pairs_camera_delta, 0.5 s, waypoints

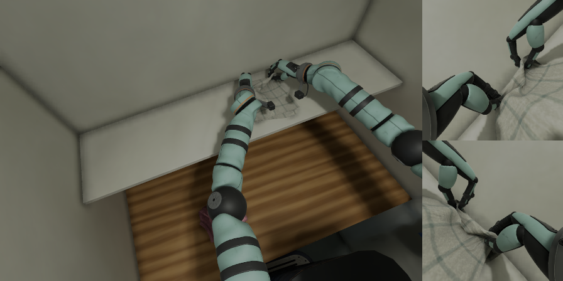R 227 -234 836, -30 16 94, -58 -82 -5, 0, tips 15 37 102, 18 48 106, 5 45 106. L 130 -196 827, 16 -1 99, 11 99 0, 0, tips 12 -31 104, 19 -41 105, 3 -47 103. Base. Camera 1003, -11 -51 -85

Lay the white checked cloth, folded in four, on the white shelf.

R: position x=-2 y=-4 z=+5 rotation rx=+0.1 ry=+0.3 rz=+0.0 thumb thumb_x=+3 thumb_y=+26 thumb_z=-15 index index_x=-2 index_y=-25 index_z=-13 middle middle_x=-1 middle_y=-12 middle_z=-7 | L: position x=-4 y=-4 z=+5 rotation rx=+0.1 ry=-0.3 rz=+0.0 grip=-1 thumb thumb_x=+6 thumb_y=-33 thumb_z=-18 index index_x=-5 index_y=+25 index_z=-15 middle middle_x=+1 middle_y=+8 middle_z=-4 | base forward=+0 left=+1 turn_left=+0.0
